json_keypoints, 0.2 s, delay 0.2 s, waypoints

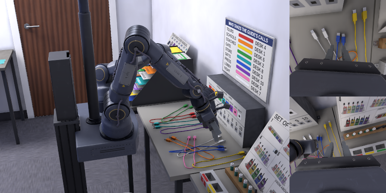R 471 -341 191, 50 -8 -86, -17 -99 0, 28. L 527 -204 68, 25 -4 -97, -19 -98 0, 25. Base. Camera -91 -1559 938, 18 90 -40, 98 -21 -3
{"right": {"points": [411.4, -331.2, 295.1, 474.8, -317.5, 191.4, 466.9, -364.7, 191.4]}, "left": {"points": [497.7, -198.7, 184.0, 523.1, -225.8, 67.7, 531.5, -181.6, 67.9]}, "base": [0.0, 0.0, 0.000]}

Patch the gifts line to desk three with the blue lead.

{"right": {"points": [401.5, -336.4, 296.6, 463.2, -322.3, 191.9, 455.4, -369.4, 191.8]}, "left": {"points": [529.6, -203.8, 143.6, 521.8, -223.5, 23.7, 529.4, -183.2, 23.6]}, "base": [0.1, 0.0, 0.000]}
